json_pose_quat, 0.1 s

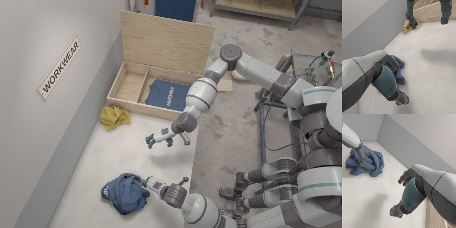R 716 -10 1019, 7 2 -100, 96 26 8, 89, tips 21 3 154, 30 113 155, 6 113 155. L 682 225 965, 0 1 -100, -93 37 1, 99, tips 22 2 153, 30 -117 155, 6 -119 154. Base. Camera 626 497 2146, 5 -54 -84, -98 -19 6
{"right": {"position": [0.716, -0.010, 1.019], "rotation": [0.022, 0.609, 0.792, 0.031], "gripper": 0.089, "thumb": [0.021, 0.003, 0.154], "index": [0.030, 0.113, 0.155], "middle": [0.006, 0.113, 0.155]}, "left": {"position": [0.682, 0.225, 0.965], "rotation": [0.002, -0.560, 0.828, 0.006], "gripper": 0.099, "thumb": [0.022, 0.002, 0.153], "index": [0.030, -0.117, 0.155], "middle": [0.006, -0.119, 0.154]}, "base": [0.000, 0.000, 0.000]}

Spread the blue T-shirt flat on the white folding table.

{"right": {"position": [0.716, -0.010, 1.020], "gripper": 0.090}, "left": {"position": [0.689, 0.227, 0.963], "rotation": [0.002, -0.520, 0.854, 0.001], "gripper": 0.091, "thumb": [0.022, -0.003, 0.153], "index": [0.030, -0.114, 0.155], "middle": [0.006, -0.114, 0.154]}}
